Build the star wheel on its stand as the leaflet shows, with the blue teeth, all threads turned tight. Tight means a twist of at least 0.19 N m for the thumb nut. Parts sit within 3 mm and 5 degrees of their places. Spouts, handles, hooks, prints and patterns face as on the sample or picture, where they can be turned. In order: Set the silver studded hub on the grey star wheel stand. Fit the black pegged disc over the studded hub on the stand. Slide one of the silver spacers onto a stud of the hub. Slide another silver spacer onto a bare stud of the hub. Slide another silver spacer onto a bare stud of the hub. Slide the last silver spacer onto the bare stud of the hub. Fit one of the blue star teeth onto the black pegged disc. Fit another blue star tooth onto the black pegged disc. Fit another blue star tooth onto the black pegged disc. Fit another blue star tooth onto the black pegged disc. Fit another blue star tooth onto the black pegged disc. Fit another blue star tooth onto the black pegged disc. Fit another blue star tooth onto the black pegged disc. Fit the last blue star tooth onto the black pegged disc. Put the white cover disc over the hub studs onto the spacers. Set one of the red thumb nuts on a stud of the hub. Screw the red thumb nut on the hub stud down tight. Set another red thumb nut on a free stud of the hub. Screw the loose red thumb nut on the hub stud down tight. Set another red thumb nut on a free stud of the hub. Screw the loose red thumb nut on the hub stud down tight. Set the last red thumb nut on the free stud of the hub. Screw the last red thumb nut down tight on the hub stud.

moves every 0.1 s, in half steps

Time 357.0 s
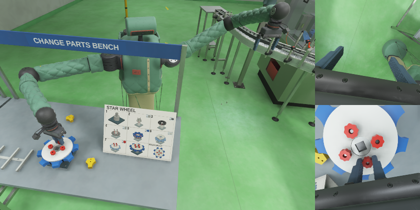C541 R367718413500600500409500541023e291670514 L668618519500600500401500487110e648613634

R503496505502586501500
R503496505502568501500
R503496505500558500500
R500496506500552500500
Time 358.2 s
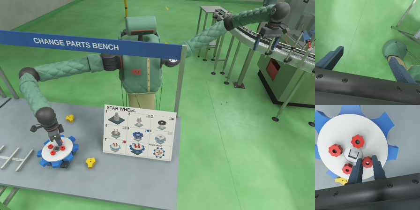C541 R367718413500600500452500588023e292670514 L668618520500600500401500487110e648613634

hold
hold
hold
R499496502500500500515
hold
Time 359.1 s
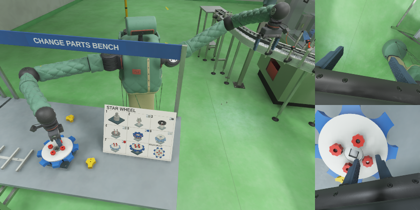C541 R367717413500600500451500587038e292670514 L668618519500600500401500486110e648613634

R497466501
R499452502
R499458502
R499476502
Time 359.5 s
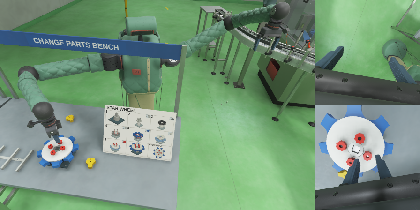C541 R367709413500600500451500587038e292668514 L668618520500600500401500486110e648613634

hold
hold
hold
R503492516500500500540
R508482534500500500540
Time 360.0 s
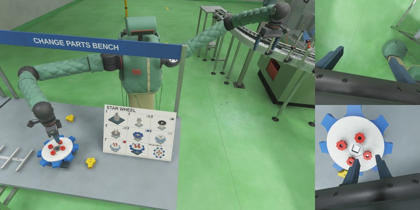C541 R367709414500600500451500587038e292668514 L668618519500600500401500486110e648613634

R514472555500500500540
R517466571500500500540
R520462580501500498540
R520466580501500498540
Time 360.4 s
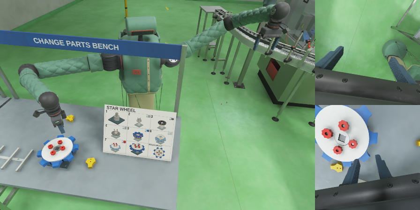C541 R371702427500600500451500587038e289667521 L668618520500600500401500487110e648613634

R517480564500500500540
R511494544502500501540
R504500520503500499533
hold
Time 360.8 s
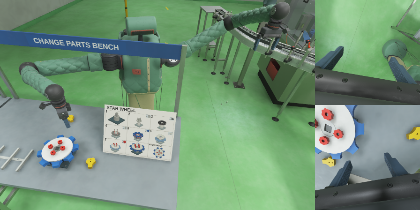C541 R374700437500600500451500587084e287667525 L668618520500600500401500486110e648613634

hold
hold
R499498502
hold
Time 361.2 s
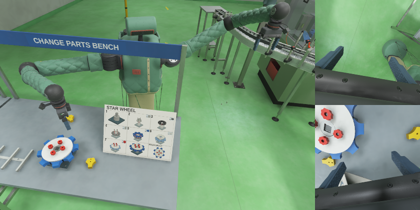C541 R374700437500600500451500587110e287667525 L668618519500600500401500487110e648613634

hold
hold
hold
hold
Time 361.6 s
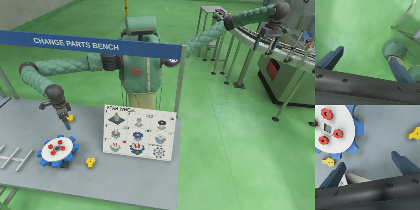C541 R374700437500600500451500587110e287667525 L668618519500600500401500487110e648613634

hold
hold
hold
hold
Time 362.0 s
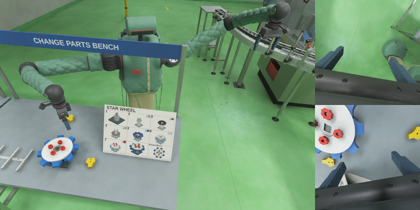C541 R374700437500600500451500587110e287667525 L668618519500600500401500486110e648613634

done
